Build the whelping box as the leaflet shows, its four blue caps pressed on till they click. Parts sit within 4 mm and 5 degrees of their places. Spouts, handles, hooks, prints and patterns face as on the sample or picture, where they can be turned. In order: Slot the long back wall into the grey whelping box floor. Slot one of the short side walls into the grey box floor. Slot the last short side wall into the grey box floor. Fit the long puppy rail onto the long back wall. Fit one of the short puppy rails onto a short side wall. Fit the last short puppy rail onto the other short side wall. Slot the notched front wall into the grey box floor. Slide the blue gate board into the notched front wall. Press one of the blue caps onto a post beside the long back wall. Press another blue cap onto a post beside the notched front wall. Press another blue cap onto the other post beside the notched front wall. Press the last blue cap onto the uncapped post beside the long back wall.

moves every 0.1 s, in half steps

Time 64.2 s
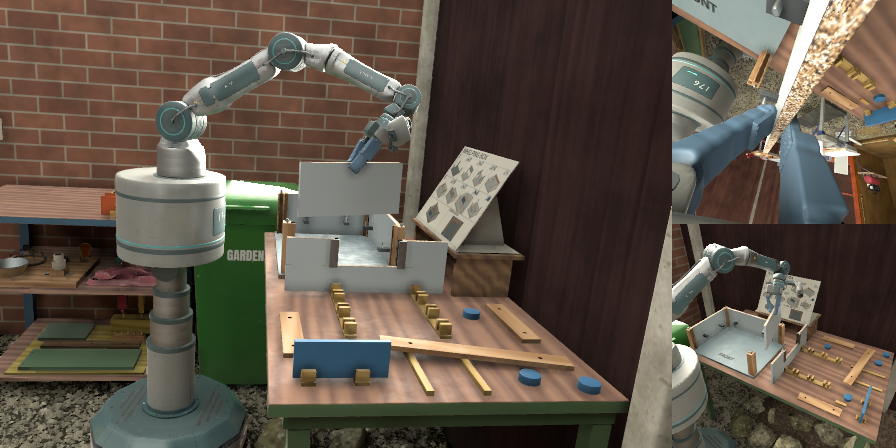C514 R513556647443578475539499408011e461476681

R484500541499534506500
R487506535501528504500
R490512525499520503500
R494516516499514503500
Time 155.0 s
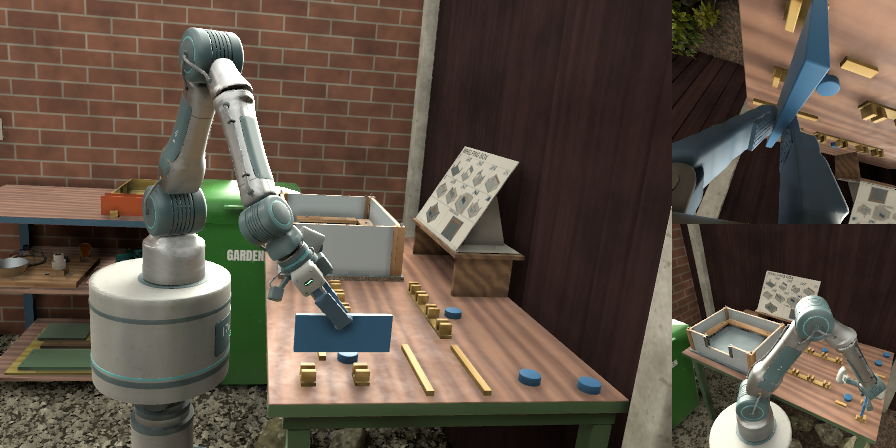C514 R510610506562578510486499599010e432488548

R497430557499490503500
R496446582499484503500
R495458599498480504500
R496470610501476504500
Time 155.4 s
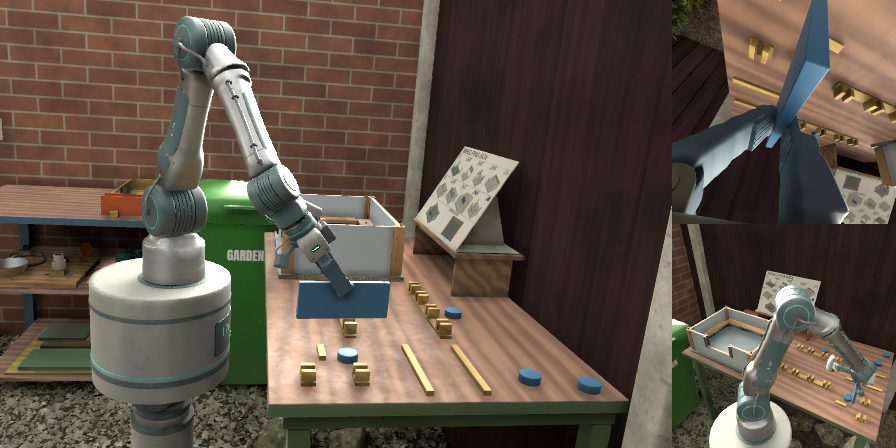C514 R509600523558580515475500597010e426482561

R495472613501476504500
R494472611501476504500
R492472613498476504500
R491472614498476504500
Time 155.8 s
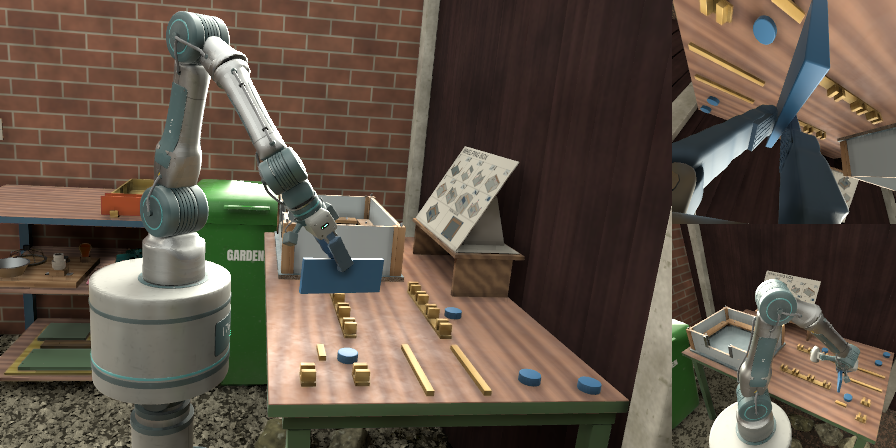C514 R509595543553582523461499592010e420478573

R489472615499476503500
R489470615499476503500
R488470613499476503500
R487470611501476502500
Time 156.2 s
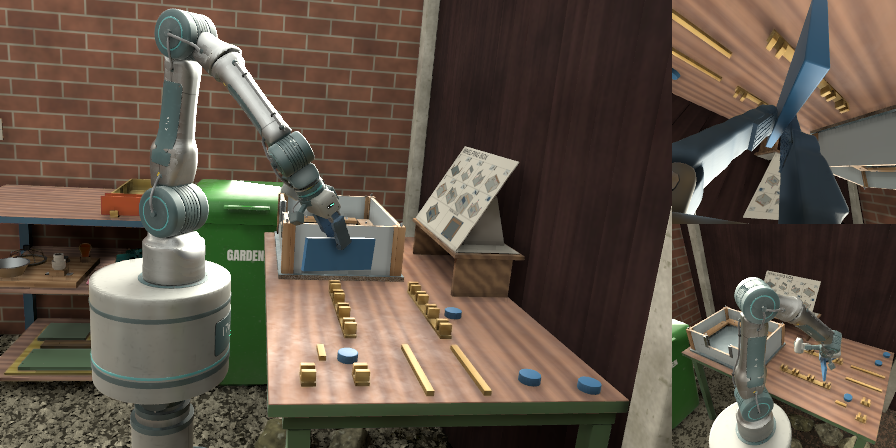C514 R507589569546584530445500584010e411476583

R485472612501476502500
R483472614501476502500
R482470612501474502500
R480470611501474502500
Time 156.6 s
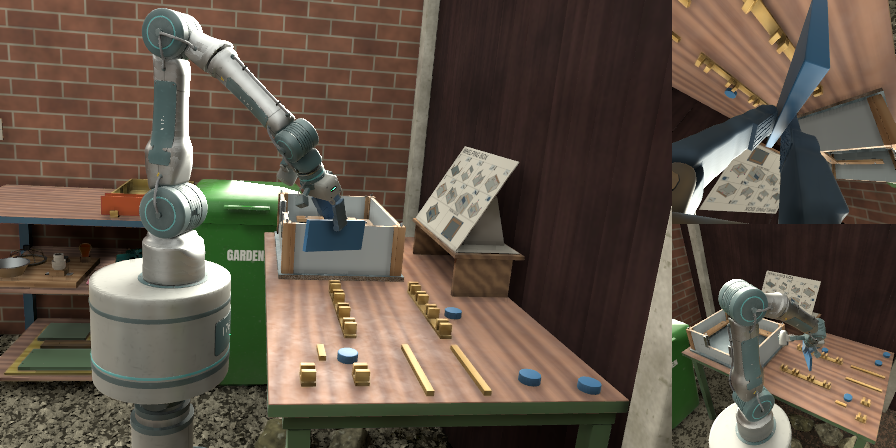C514 R504585589540584536434500575010e402476587

R478470610502476499500
R477470611502476499500
R474470610503476501500
R472472611503474501500
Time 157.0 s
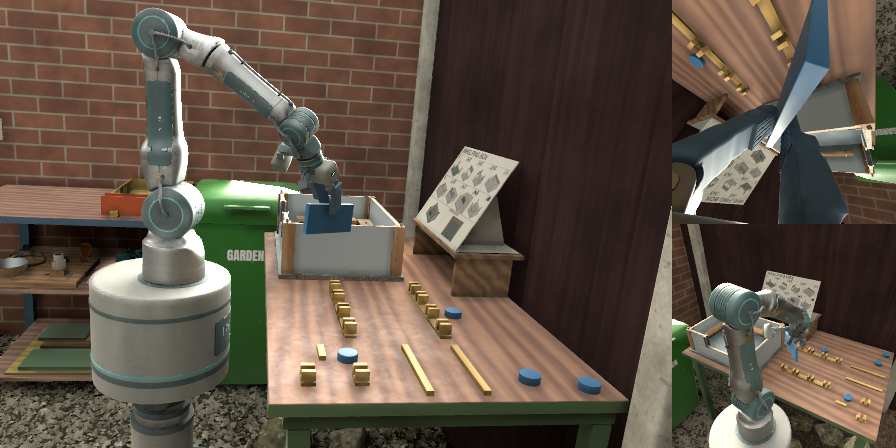C514 R499578614532585542421500561010e395476587

R470474611504474499500
R467480610504476499500
R465484611506476498500
R465490611506474498500
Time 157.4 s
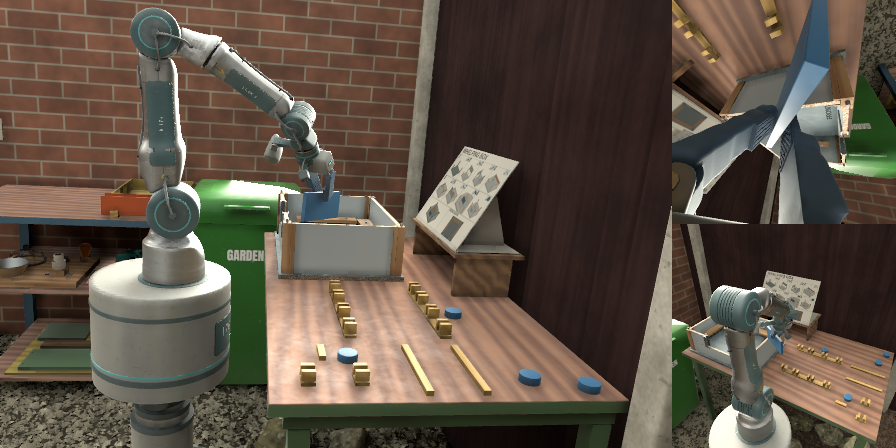C514 R492575637525584549412499547010e394476585

R462494611506474498500
R460496610506474498500
R457498609506476498500
R454498609508476497500
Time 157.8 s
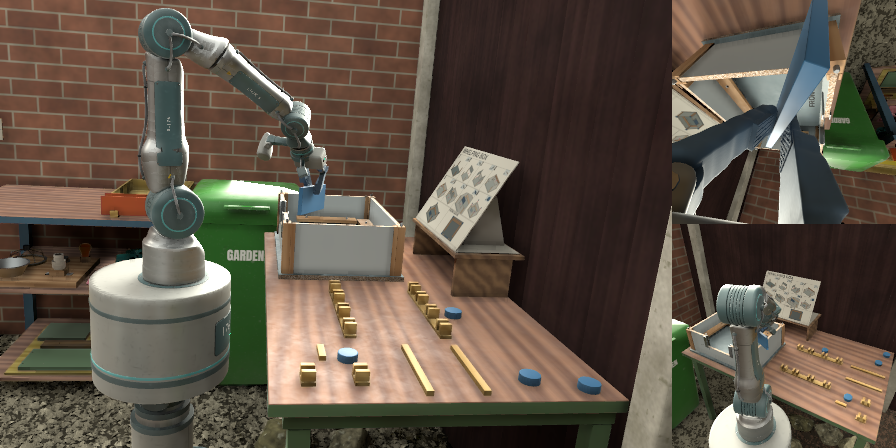C514 R485575656518582554405500533010e398476585

R454498609509474499500
R453496607509474499500
R453498607509476499500
R450498607509476499500
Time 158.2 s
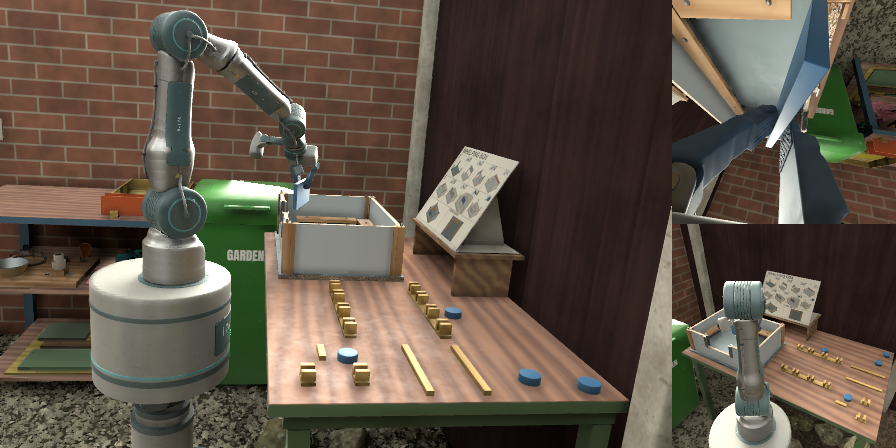C514 R475576681508579560401500514010e405476588

R450498607510474501500
R449496605510474501500
R450498602510476501500
R453502593510478501500
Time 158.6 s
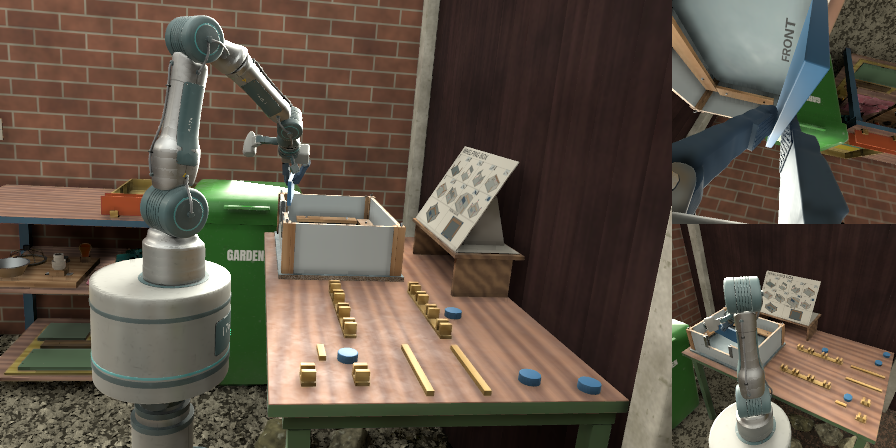C514 R464576702497576565400499497010e412477597

R460508578508482502500
R471512557507486500500
R481516536506492501500
R491514515503496501500
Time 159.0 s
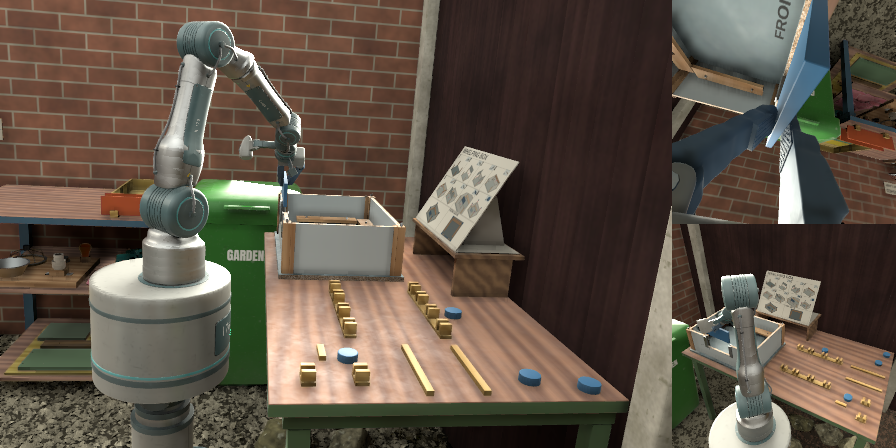C514 R459580713491574567401499488010e417479605

R496510505
R499504498
R499502498
hold
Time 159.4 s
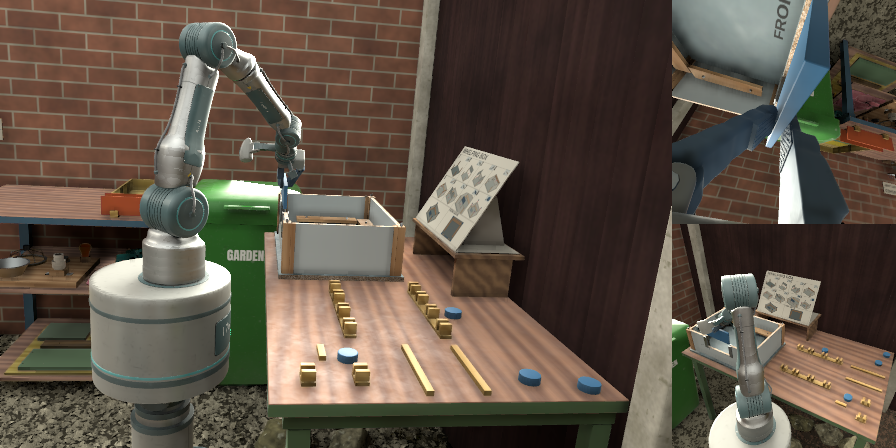C514 R459581713491574567401499488010e418479607

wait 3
R498496497
R497496495
hold
R497496495
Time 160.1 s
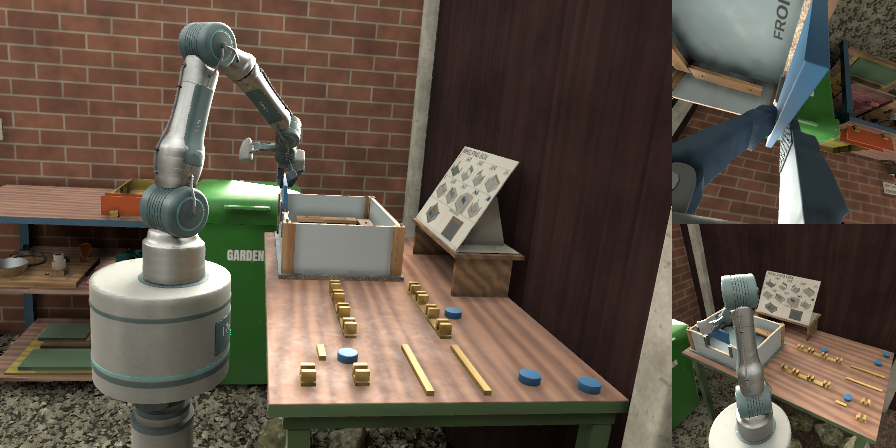C514 R459581713491574567401499488010e418479606

hold
hold
R499500498
R500504500
R502508499497500499500
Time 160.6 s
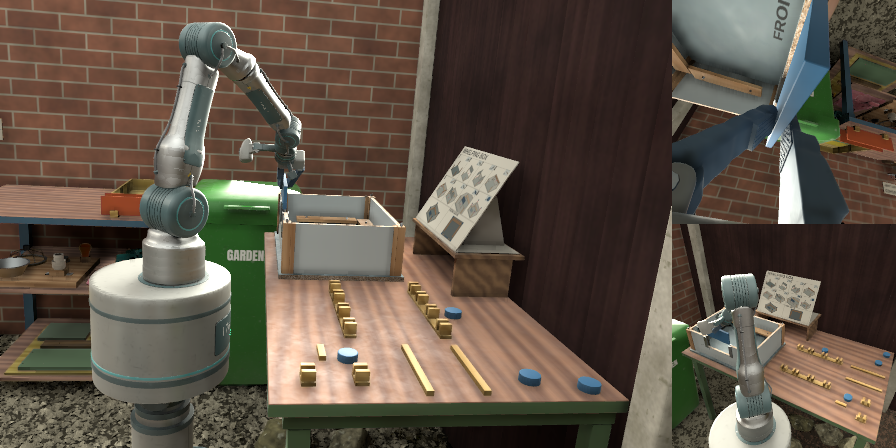C514 R459581713491574567401499488010e418479607

R502508499496500501500
R500506500
R500506500
R498506497
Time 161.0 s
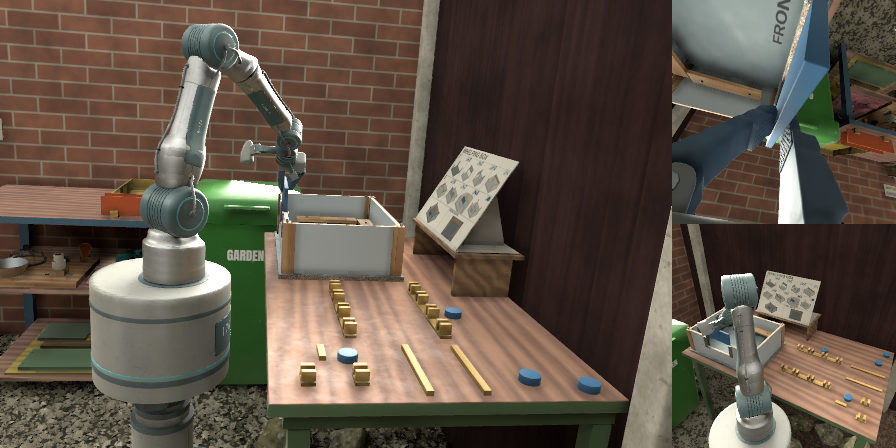C514 R460584713491575566401498488010e419480608

R498504494
R497502492
R499502491
R498502494
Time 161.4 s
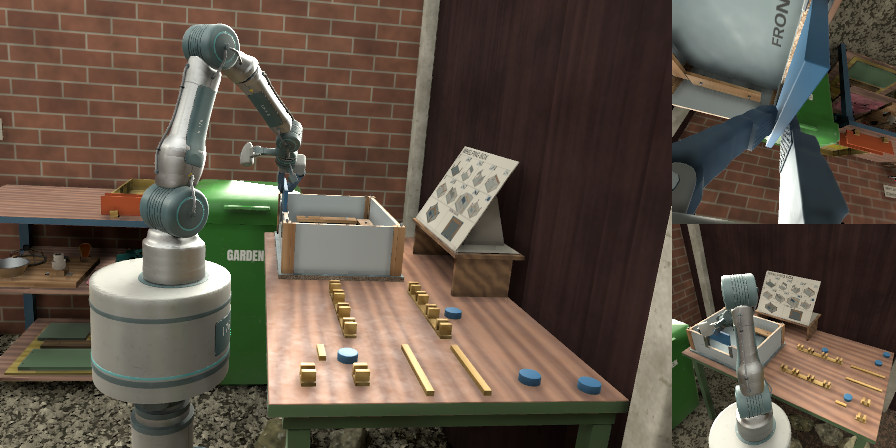C514 R460585712491575566401498488010e419480608

R498504497
R497506499497500499500
R498508501494500499500
R498506501
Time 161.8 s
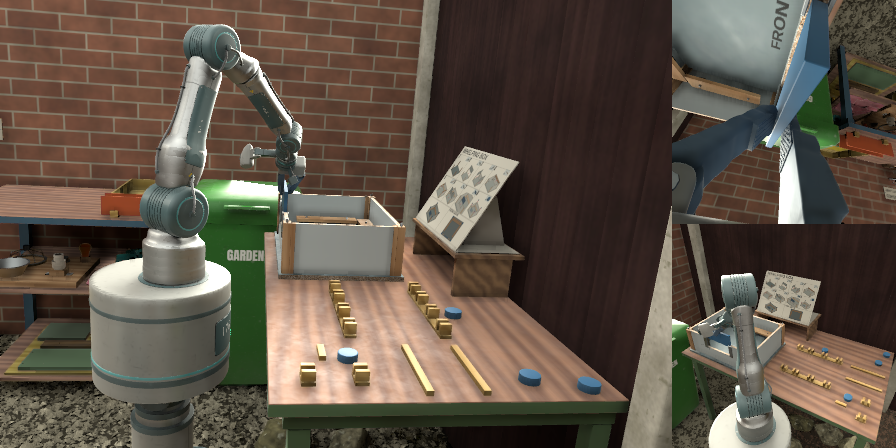C514 R460587712491576564401498488010e420480609

hold
hold
hold
R497504499
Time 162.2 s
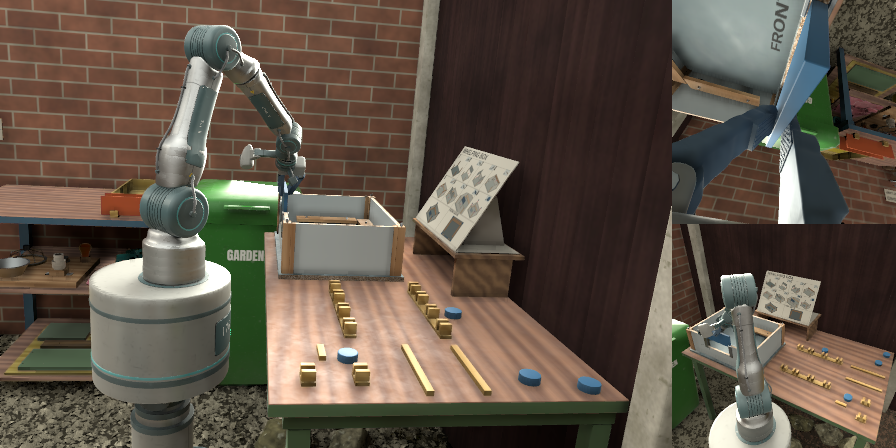C514 R460587713491577564401498488010e420480610

R497514499
R499528498
R499538498497500499500
R499546498
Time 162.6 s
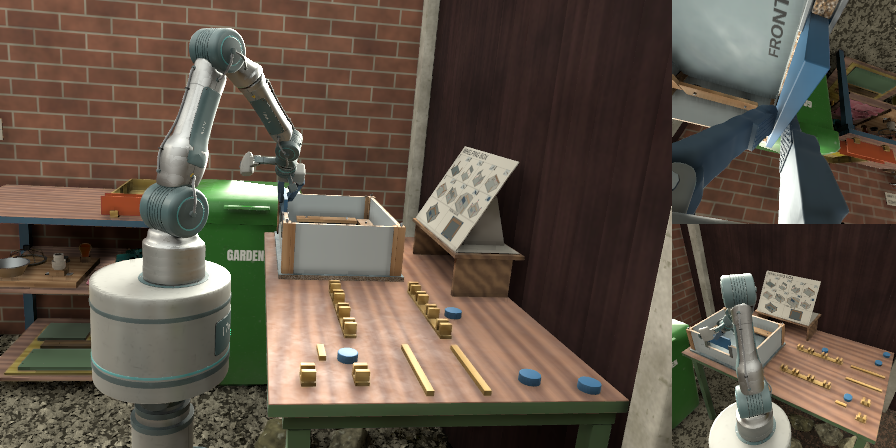C514 R460594713491577563401498488010e422481613

R497546499
R498540497
R498530497
R498520497
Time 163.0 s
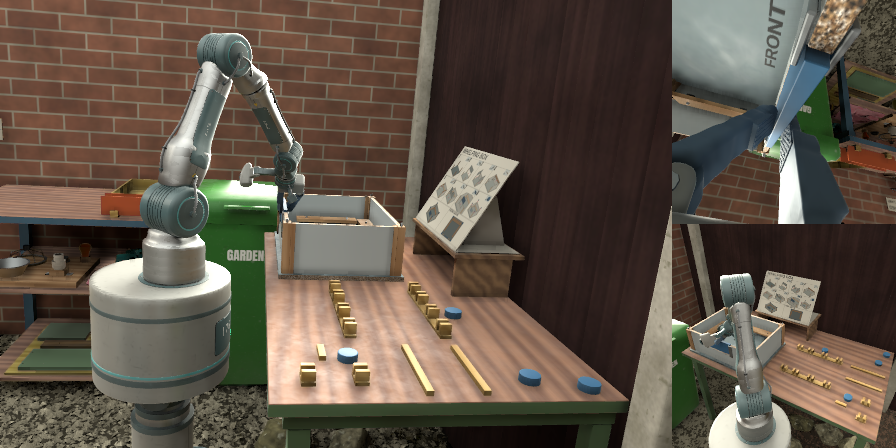C514 R460602713491577563401498488010e426483618

R499512498
R497504499
R497500499
R497498499
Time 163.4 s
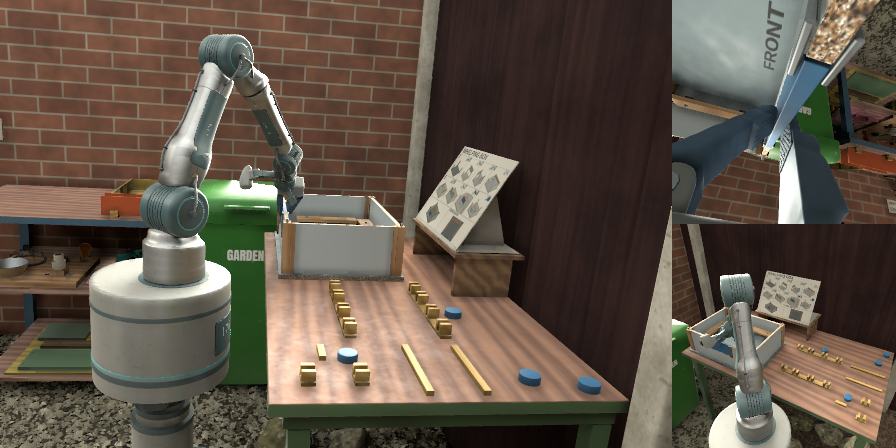C514 R460604713491578562401498488010e427484619

hold
hold
R496498498500500500510
R496498498500500500520
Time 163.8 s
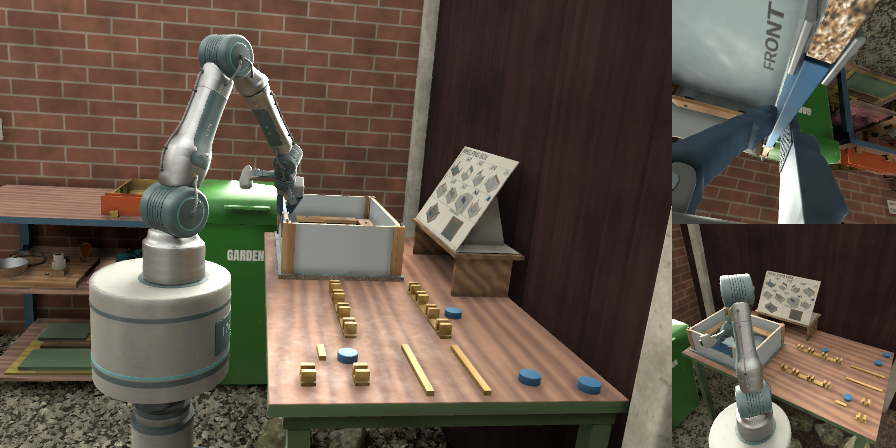C514 R460604713491578562401498488010e427484619

R493498497
R495498496500500500524
hold
hold
hold
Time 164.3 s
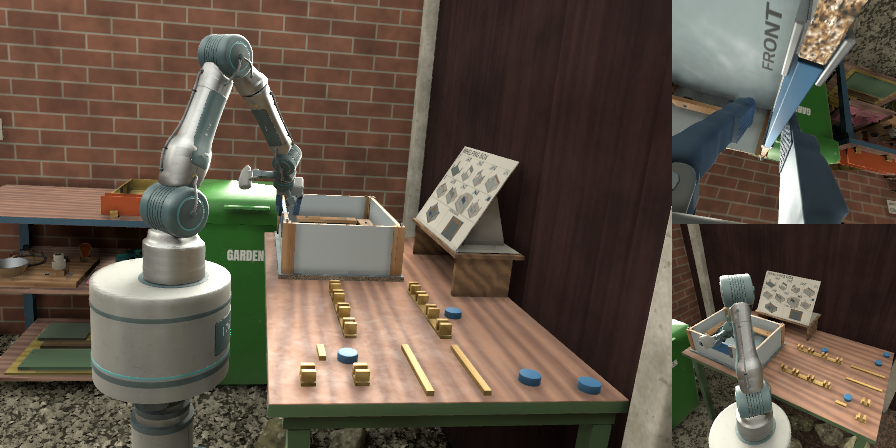C514 R459604713491578562401498488036e426484619

R494486499
R493474500
R493452497
R496438491502502499500
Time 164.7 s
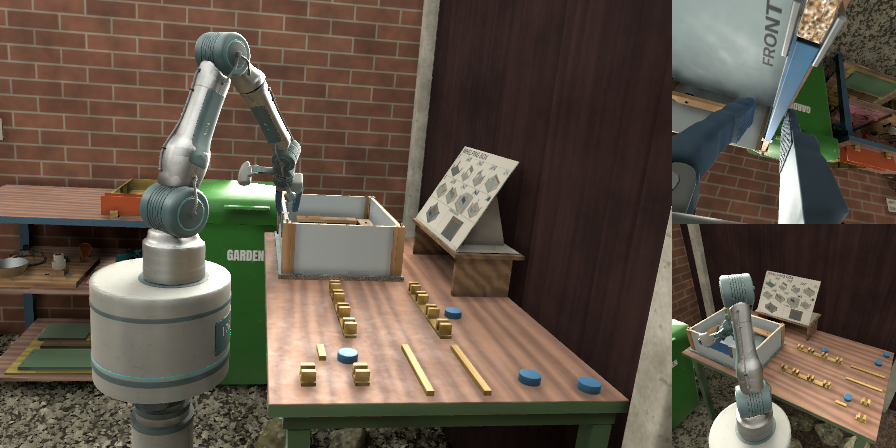C514 R458601713491578562401498488036e424483616

R509434477502506499500
R523442461502508499500
R543460441502514499500
R556478425502518499503
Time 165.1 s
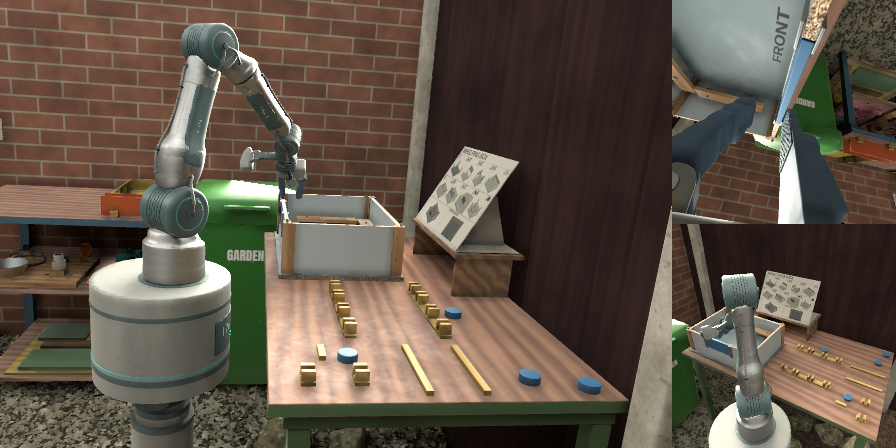C514 R463588705496577564400499494036e419479606

R568492415501522497500
R572500410501522497507
R572502405499524496500
R572502405501524494504
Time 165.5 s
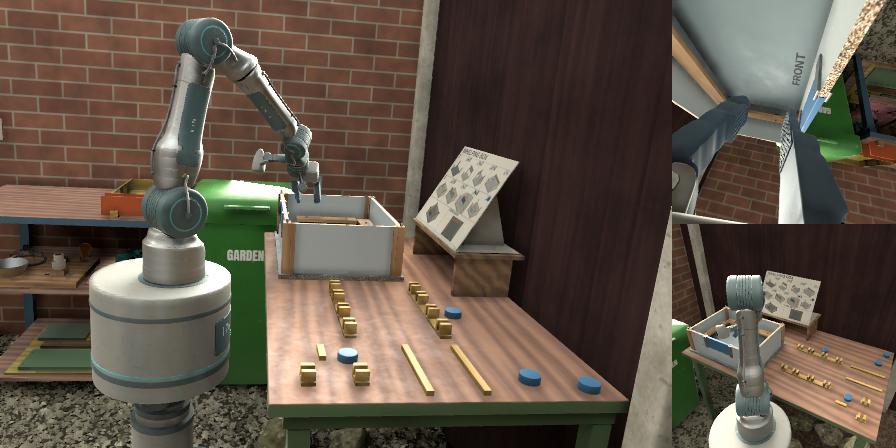C514 R478588687506576564400500509043e417478598

R570502406500524493500
R572504405498524494504
R572502405498524494500
R572504405498526494504
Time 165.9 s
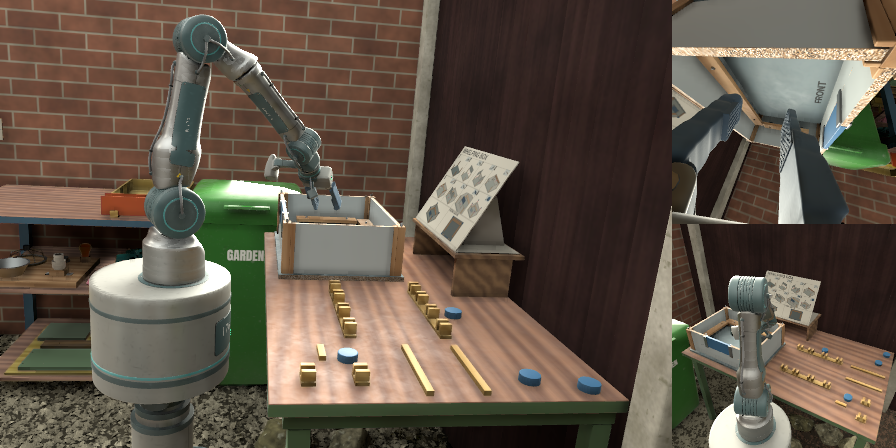C514 R492588668520576563403504525051e416477594

R572504405498526494500
R573506407498526494504
R573512407497524495500
R573518407497524495504
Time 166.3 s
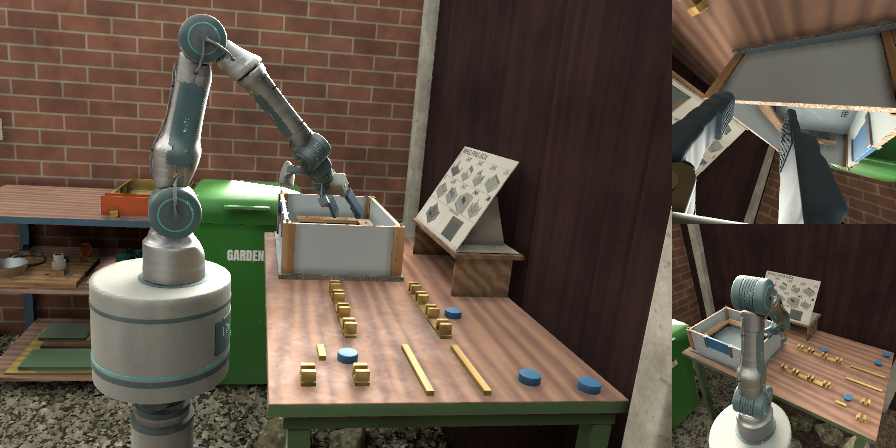C514 R507590649532575558409507542059e418477591

R573522407497524495500
R572524405498524494504
R570526406497524495500
R570526406497524495500
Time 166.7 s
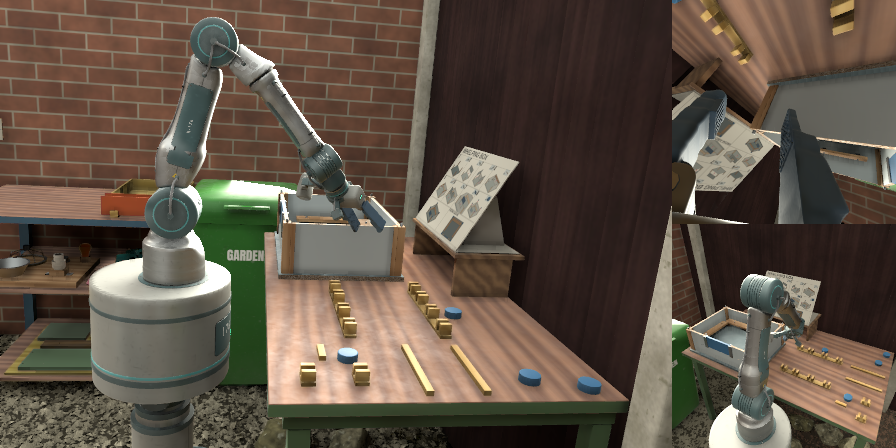C514 R522595630543574551417510555067e427479590

R571526408497524495500
R573526407498524497500
R571526408498524497500
R571524408499524496500
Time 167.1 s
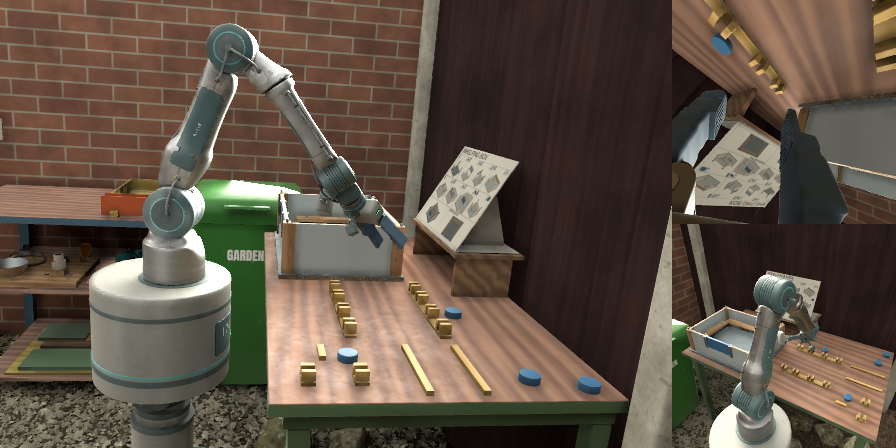C514 R535600614551574544426512566067e438482586

R570524409501522497500
R569526407499522498500
R570526406499522498500
R570526409502522499500
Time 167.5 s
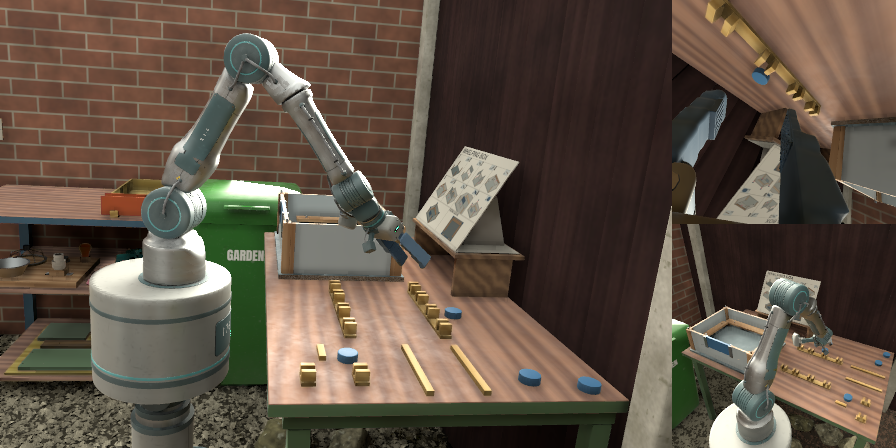C514 R551606593559573534439513578067e450487580

R570526409502522499500
R570524409502522499500
R570524409502522499500
R570524409503520498500
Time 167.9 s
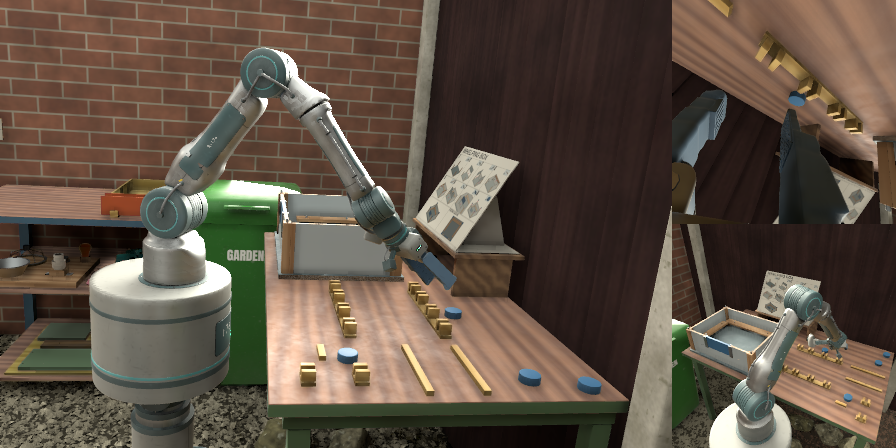C514 R564611576563573528449511586067e461495572

R568524410503520498500
R568524410503520498500
R568524410504520499500
R570524409504520499500
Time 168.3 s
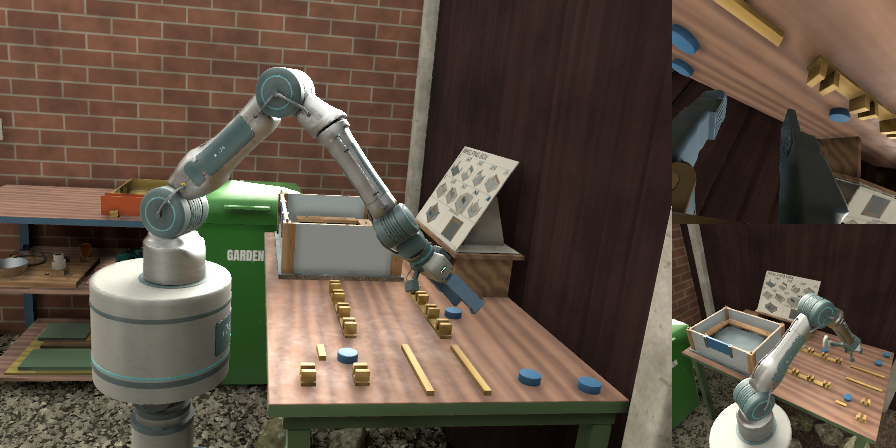C514 R580618555567572521463508593067e470505564

R570524409504520499500
R569524412506520498500
R569524412506520498500
R567524413506520498500
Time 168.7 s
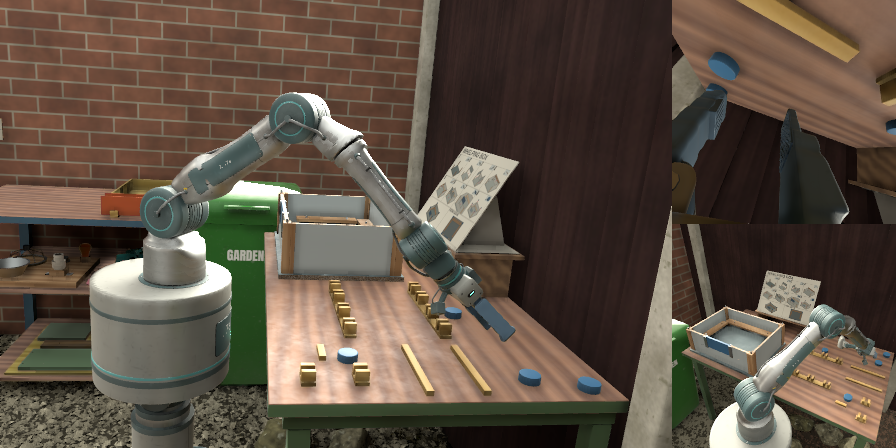C514 R592623539569571516474504597067e479518555

R561520422505518497500
R553516434503514498500
R539510453503510498500
R526506471502508499500
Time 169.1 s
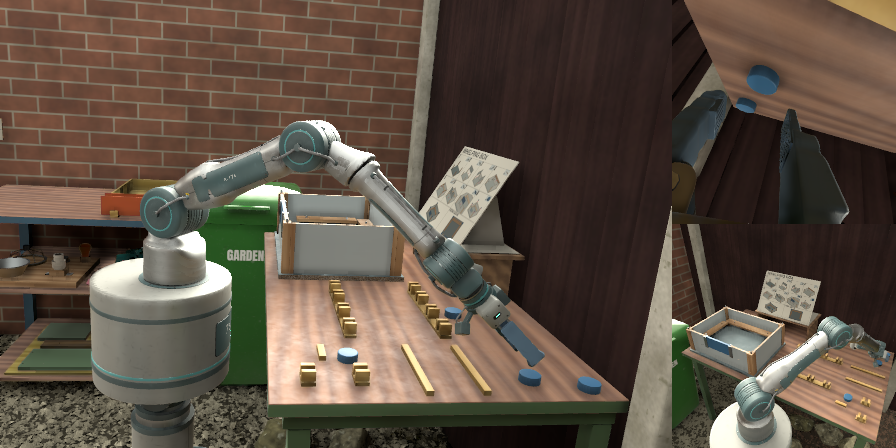C514 R605628522570570510486500599067e485531549

R513502487
hold
hold
hold
hold
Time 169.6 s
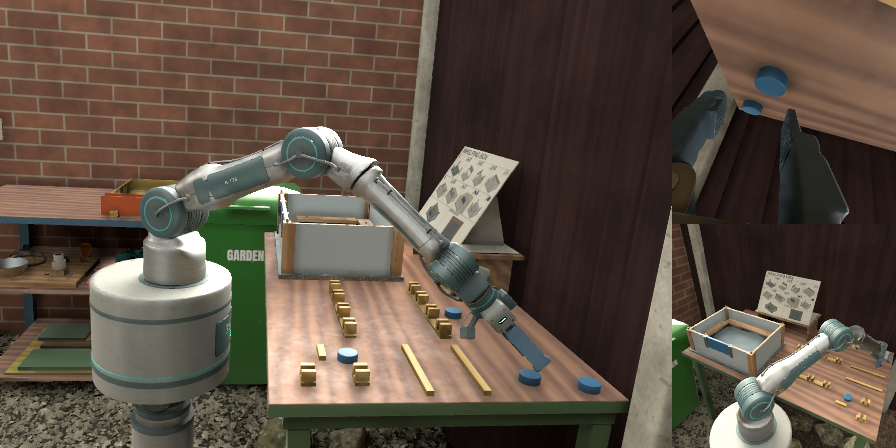C514 R607628520571570509488500599067e486533548

hold
R497496507
hold
hold
hold
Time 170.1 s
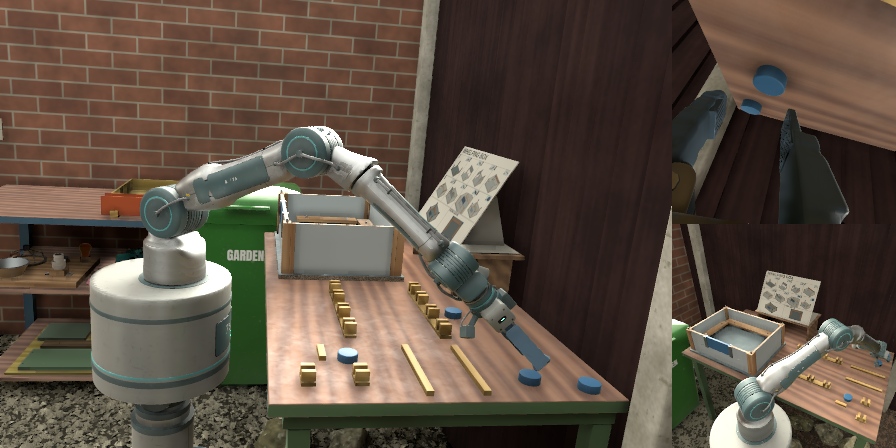C514 R607628520571570509488500599067e486533549

R501504502
R504512502502500499491
R510526501
R512532500
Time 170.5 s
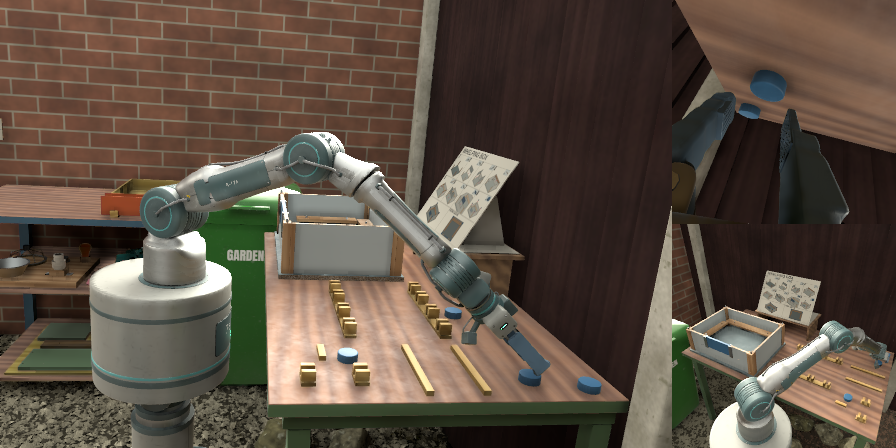C514 R608632520571570510488499599058e487536548

R509530499
R506524498499500498496
R502514496
R499508496
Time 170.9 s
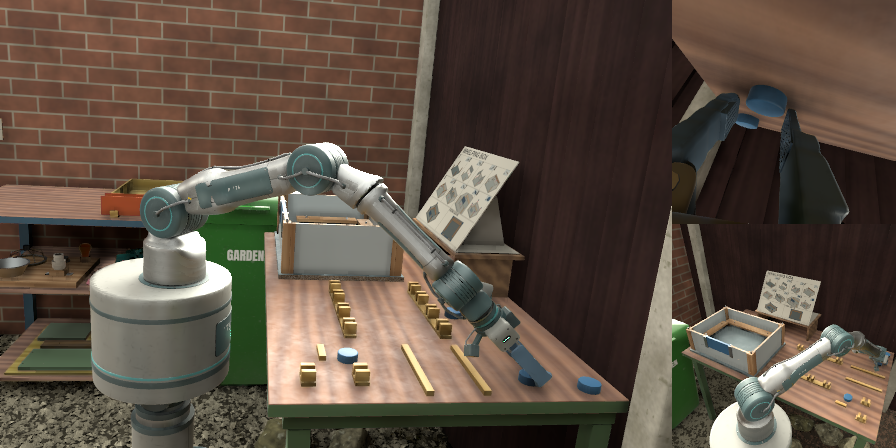C514 R610637519571570509488499599054e489541547

hold
hold
R497498502500500500460
R498498501500500500460
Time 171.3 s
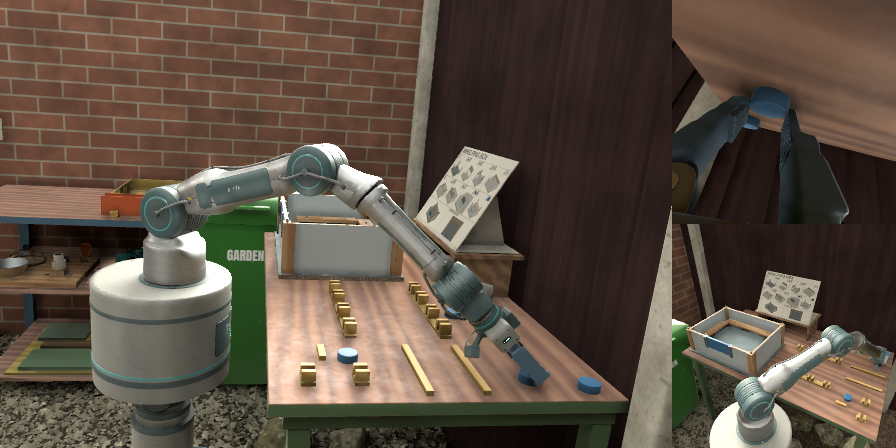C514 R610638519571570509488499599042e489541547

R498498501500500500460
R497498502500500500490
R497498502500500500490
R497498502500500500490
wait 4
R497492502
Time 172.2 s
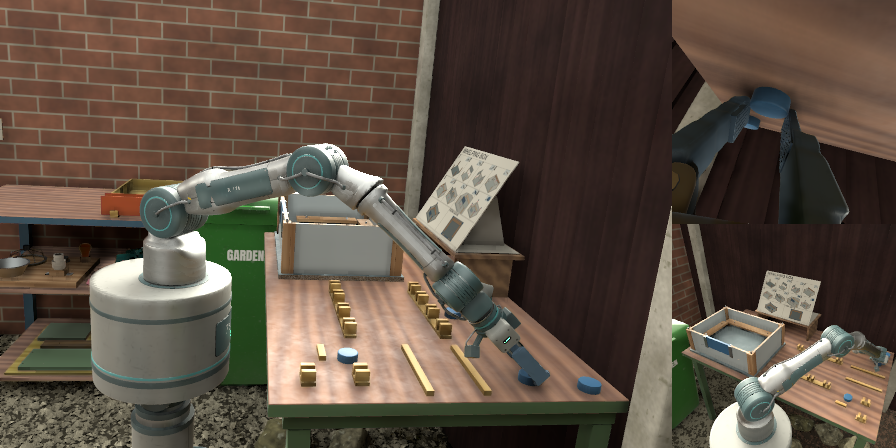C514 R610638519571570509488499599041e490542547

R498486504
R494476513
R490468528500498500500
R485460550501494502500
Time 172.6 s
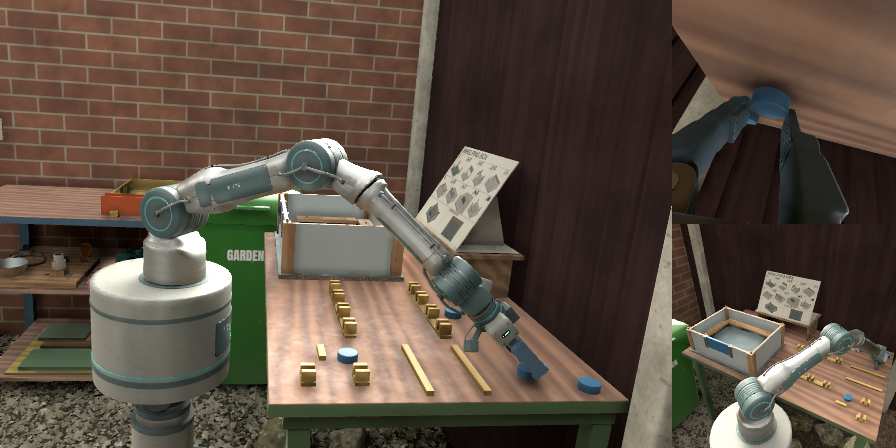C514 R609635520571570510488499599041e488538548

R479460571502492503500
R474460591502490503500
R469460602505488504500
R469462609505488504500
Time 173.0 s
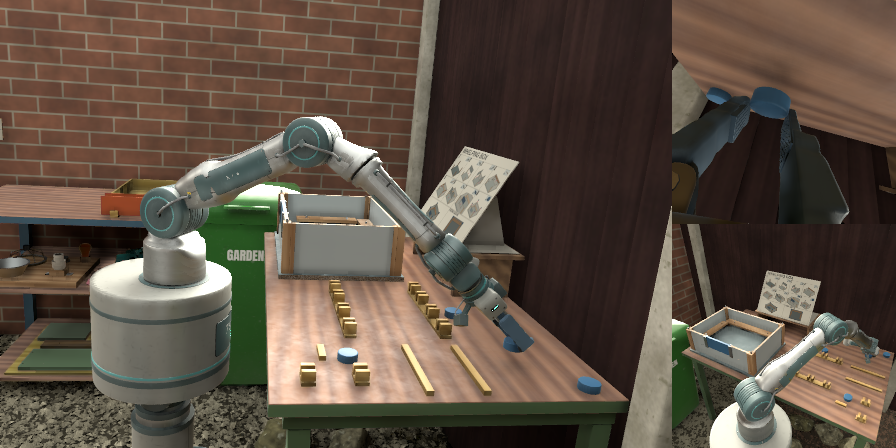C514 R605626538569571516481497598041e485526556

R469462609505488504500
R467464610503488505500
R466462608503486505500
R467462607505486504500
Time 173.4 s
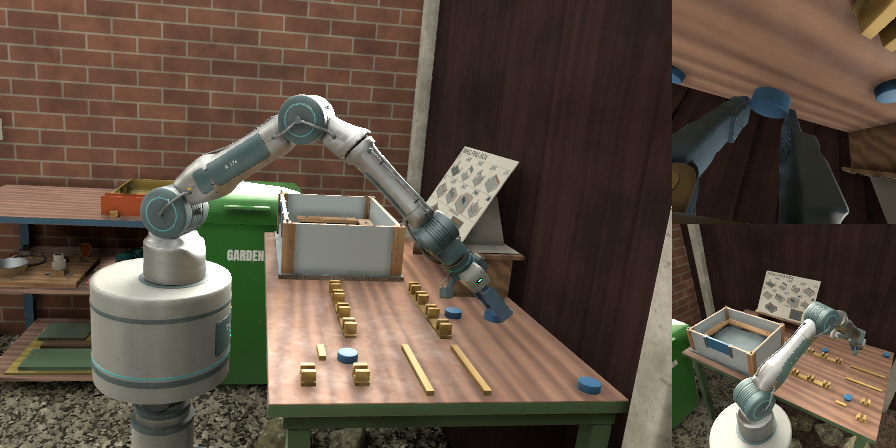C514 R598619560565572523473494596041e481516566

R467462607505486504500
R467462607505488504500
R469462609505488504500
R469462609505488504500
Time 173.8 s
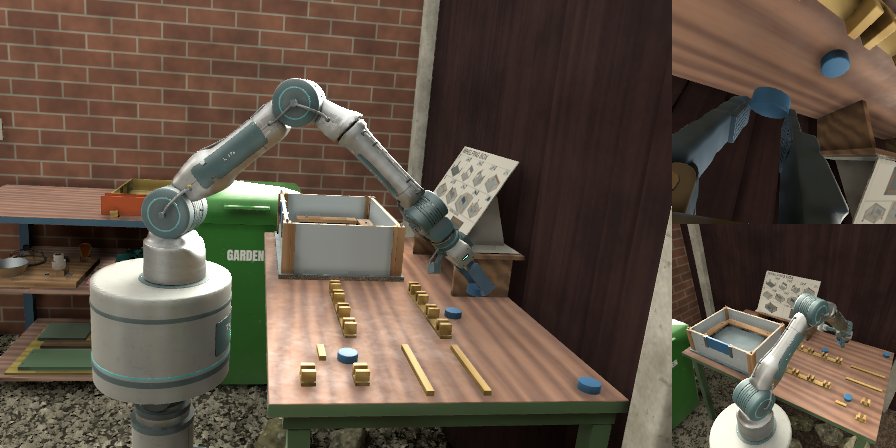C514 R593612579562573530466490594041e476508575

R467462607503486505500
R466462606502488503500
R466462606502488503500
R467462607505488504500
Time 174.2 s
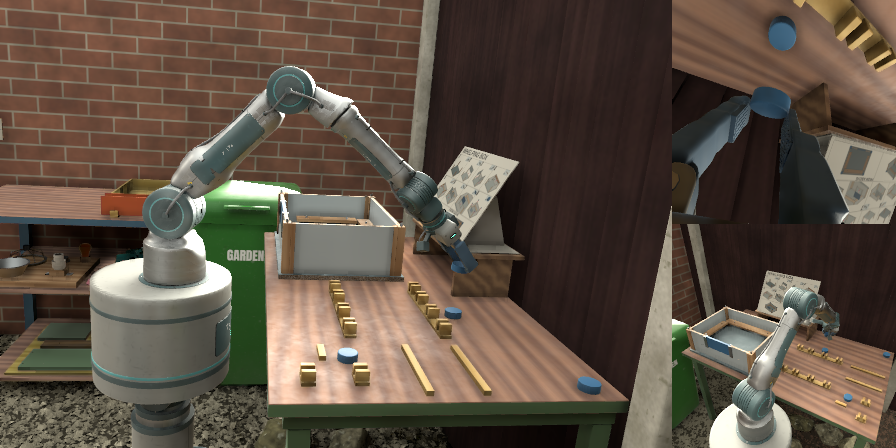C514 R587605601557574536459488590041e470501584

R469462606505486504500
R469464606505486504500
R467464607503488505500
R467468607503488505500
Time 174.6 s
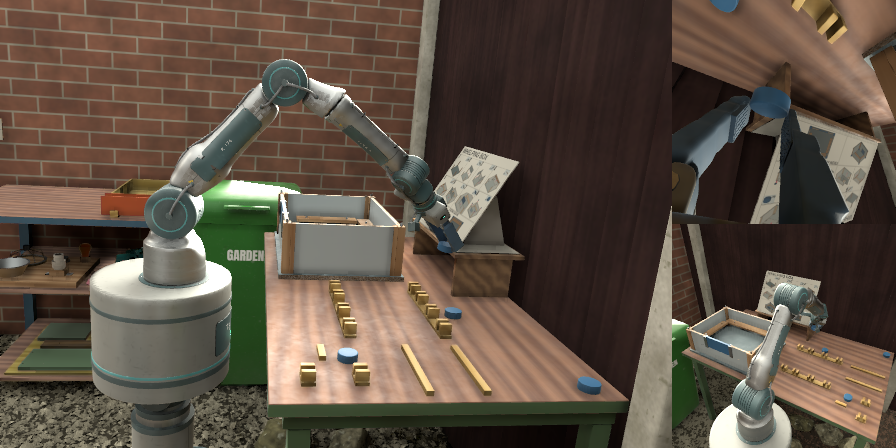C514 R580597626551575543451484586041e466498592

R467470607503488505500
R467470607505486504500
R467470607505488504500
R466472606503488505500
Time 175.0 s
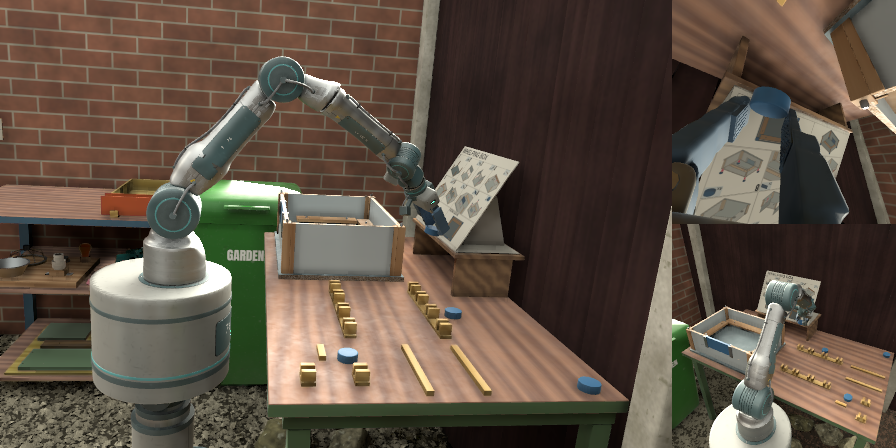C514 R574592649544575549445480581041e463496599

R467472607503488505500
R467472607503486505500
R466472606502486503500
R469474595504488502500
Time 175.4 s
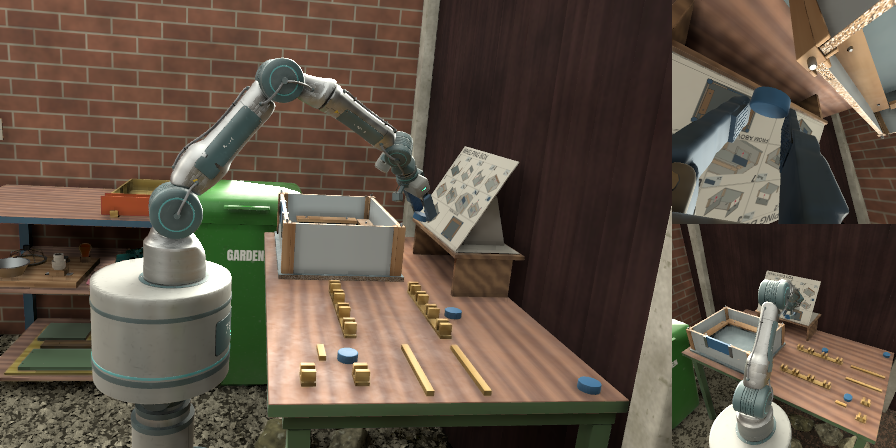C514 R567587671537576553438477575041e461497607

R473476580504490502500
R481484555502494503500
R488488537502496503500
R492492517
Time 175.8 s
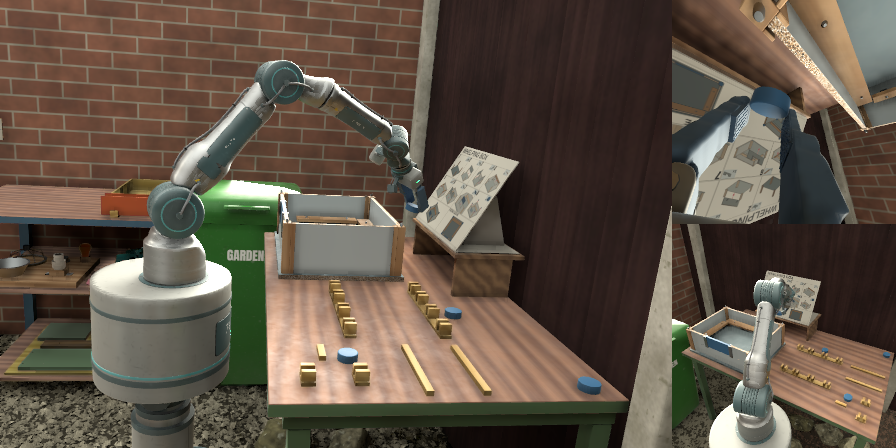C514 R564584684533576556435475572041e461498612

hold
hold
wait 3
R498496497
R498496494
